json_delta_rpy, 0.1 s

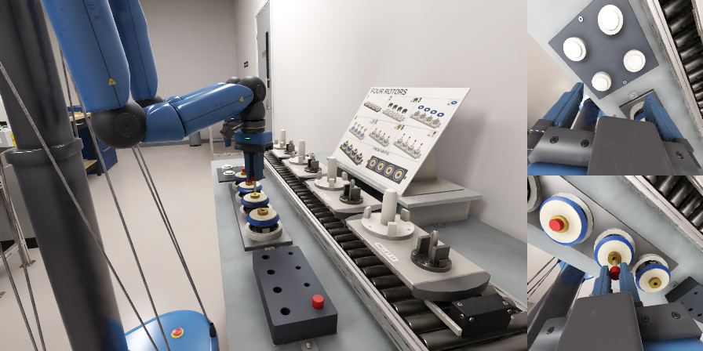R 393 -46 81, 0 0 -100, 71 -70 0, 16. L 389 339 90, 0 0 -100, 72 -70 0, 94. Base. Camera 282 -776 322, 17 93 -31, 98 -19 -3

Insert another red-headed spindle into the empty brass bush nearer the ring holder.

{"right": {"position": {"x": -0.9, "y": 0.3, "z": -4.0}, "grip": 0.00}}
